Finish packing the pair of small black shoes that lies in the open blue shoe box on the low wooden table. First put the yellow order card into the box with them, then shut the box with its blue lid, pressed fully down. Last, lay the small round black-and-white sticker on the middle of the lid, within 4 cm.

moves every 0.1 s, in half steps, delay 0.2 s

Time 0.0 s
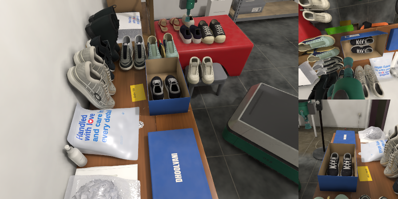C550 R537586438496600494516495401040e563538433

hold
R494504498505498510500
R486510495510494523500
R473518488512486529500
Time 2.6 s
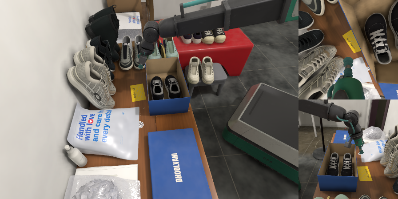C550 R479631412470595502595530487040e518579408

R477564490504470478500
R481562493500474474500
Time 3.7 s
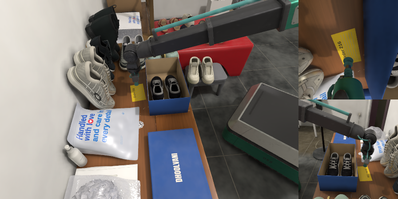C550 R473654409500600500599500513040e497598407

R500548500
R498558502
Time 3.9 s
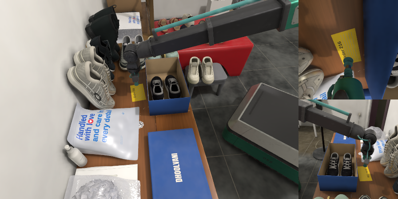C550 R473654409500600500599500513040e497599407

R498558502
R500544500
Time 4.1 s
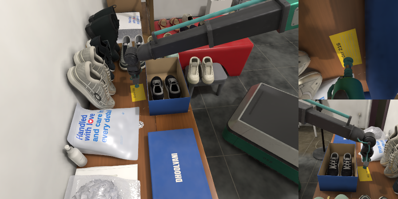C550 R473661409500600500599500513040e497606407

R500526500
R502518500
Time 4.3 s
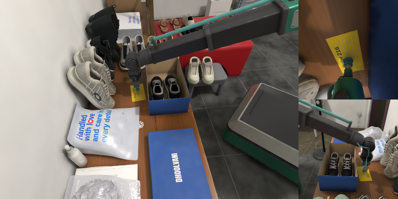C550 R473667409500600500599500513040e496611407

R500514500
R500508500
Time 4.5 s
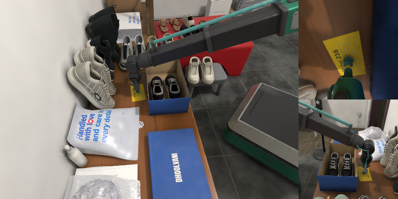C550 R473669409500600500599500513040e496613407

hold
R500502500500500500460
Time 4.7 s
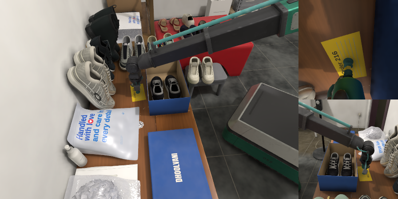C550 R473670409500600500599500513040e496613407

hold
hold
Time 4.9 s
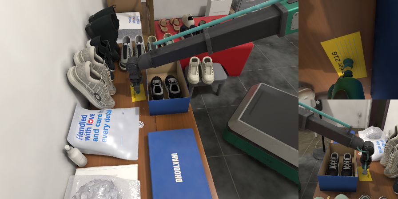C550 R473671409500600500599500513040e496613407

hold
hold
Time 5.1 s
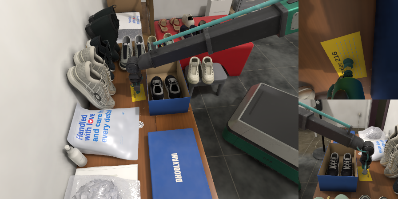C550 R473671409500600500599500513040e496613407

hold
hold
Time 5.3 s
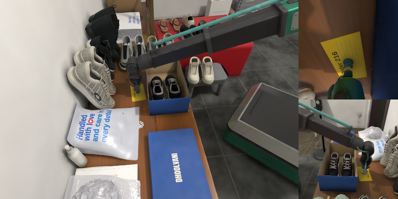C550 R473671409500600500599500513000e496613407

hold
R498478500
R496450500
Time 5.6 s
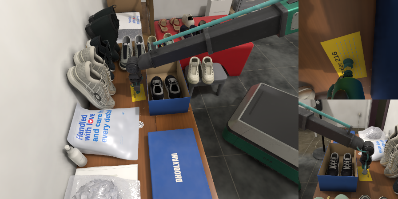C550 R473671409500600500599500513000e496613407

R496422500500502500500
R496406498500504500500
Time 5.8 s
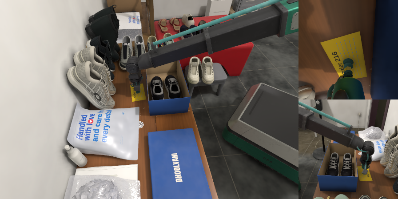C550 R473669409500600500599500513000e496612407

R496400498500504500500
R498400498500504500500
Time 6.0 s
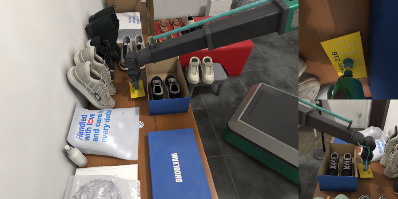C550 R472658409500600500599500512000e496600407

R514408495500506500500
R533416490
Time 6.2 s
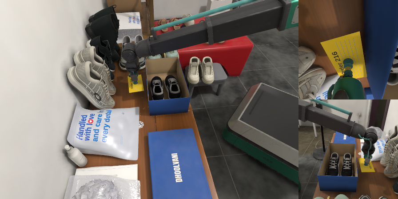C550 R472647409500600500599500511000e496590407

R563450481500504498500
R585482476500506498500
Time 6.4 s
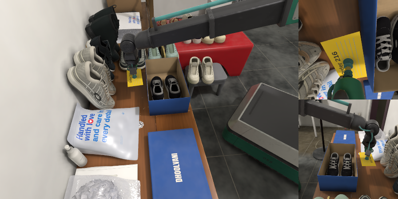C550 R473639408500600500600500509000e497585406

R598496473500506500500
R598500471
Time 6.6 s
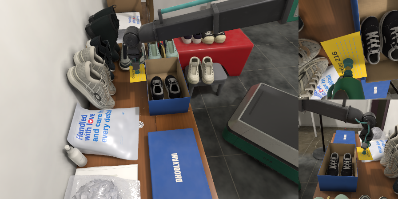C550 R482633406500600500600500507000e509579403

R594502471500502500500
R588502474500504500500
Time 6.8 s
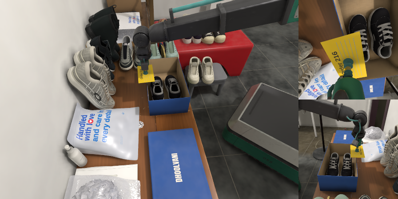C550 R493632403500600500600500505000e520578401

R571506481
R547510487
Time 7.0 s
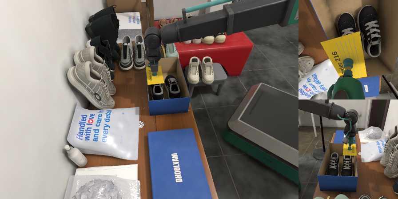C550 R503632399500600500600500504000e530578398

R524508494
hold
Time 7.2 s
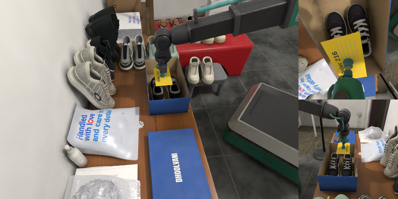C550 R510633398500600500600500503000e535579397

R500502500
hold
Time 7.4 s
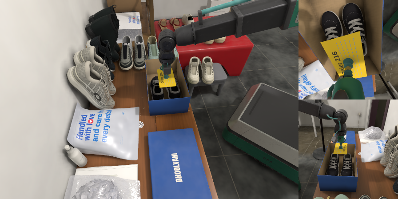C550 R512634397500600500600500503000e537579396

R500504500
R500522500
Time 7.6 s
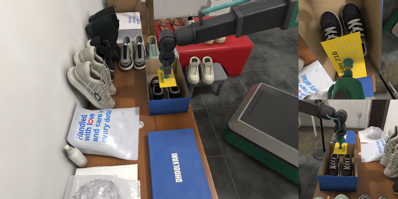C550 R512634397500600500600500503000e536580396

R498542500
R498552498
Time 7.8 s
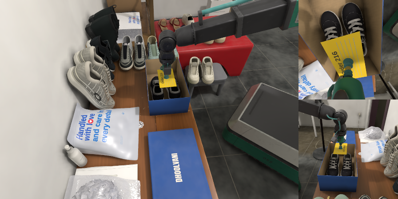C550 R512635397500600500600500503000e536581396

R498554498
R500544500
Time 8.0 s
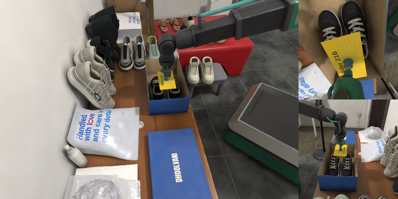C550 R512640397500600500600500503000e536586396

R500528500
R500518500
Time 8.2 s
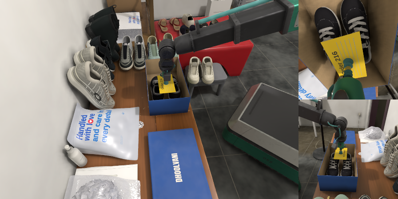C550 R512646397500600500600500503000e536591396

R500512500500500500530
R500506500
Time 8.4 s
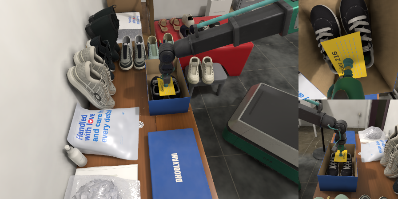C550 R512649397500600500600500503000e535593396

hold
hold
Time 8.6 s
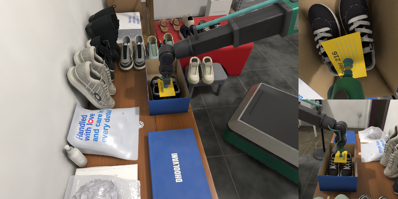C550 R512650397500600500600500503000e535593396

hold
R500502502
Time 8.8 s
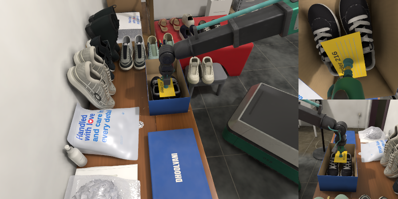C550 R512650397500600500600500503040e536593396

hold
hold
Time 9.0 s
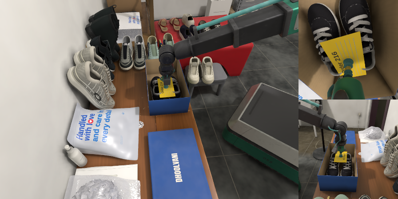C550 R512650397500600500600500503040e536593396

R500486500501498516500
R500470496502494532500
R503448484503490536500
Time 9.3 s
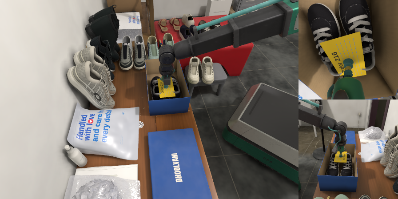C550 R512650397500600500600500503040e536593396

R502434468503486536500
R502440448504484534500
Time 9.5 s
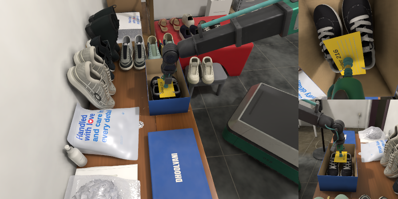C550 R512645396485599501599515506040e545588394

R501456432504482534500
R502472422502482534500
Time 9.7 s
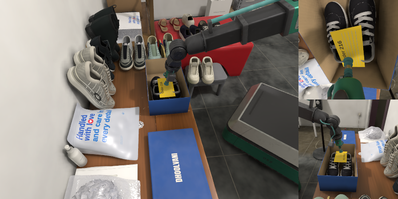C550 R512638392472596501595528512040e551583390

R504484416501484536500
R504494414501484536500
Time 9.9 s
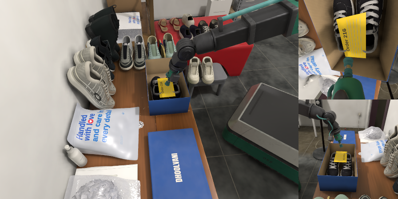C550 R512634384460592500590540519040e557582383

R504500414498484534500
R502500414496482534500
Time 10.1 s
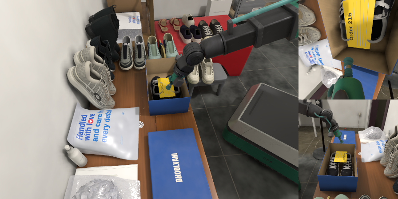C550 R513632374448585497582551524040e563584376

R504500414494482530500
R504500416493482519500
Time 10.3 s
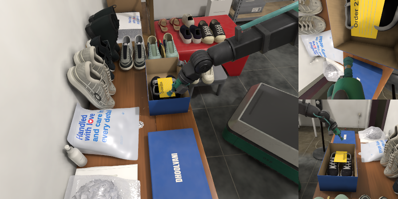C550 R513632364437578493573562529040e568587370

R504500416496482504500
R502500414501482486500
